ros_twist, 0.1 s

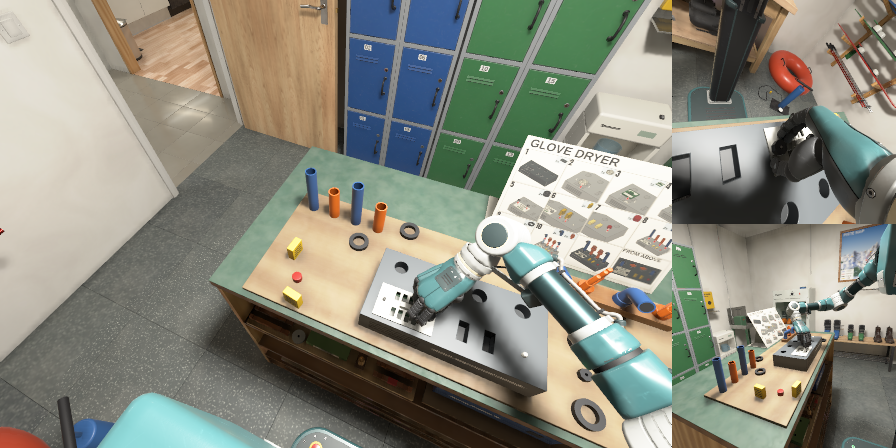R 432 -57 105, 0 0 -100, -75 66 0, 32, tips 15 23 124, 24 71 125, 7 70 125, -9 40 66, -21 39 59. Base. Camera 123 26 731, 56 25 -79, 40 -92 0

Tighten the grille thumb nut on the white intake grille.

twist: {linear: {x: 0.001, y: 0.001, z: -0.006}, angular: {x: 0.03, y: 0.03, z: 1.37}}
gripper: {position: 0.024}
thumb: {thumb_x: 0.000, thumb_y: 0.000, thumb_z: 0.000}
index: {index_x: 0.000, index_y: 0.000, index_z: 0.000}
middle: {middle_x: 0.000, middle_y: -0.010, middle_z: 0.000}
ring: {ring_x: 0.000, ring_y: 0.000, ring_z: 0.000}
little: {little_x: 0.000, little_y: 0.000, little_z: 0.000}
cmd_vel: {linear: {x: 0.000, y: 0.000}, angular: {z: 0.00}}
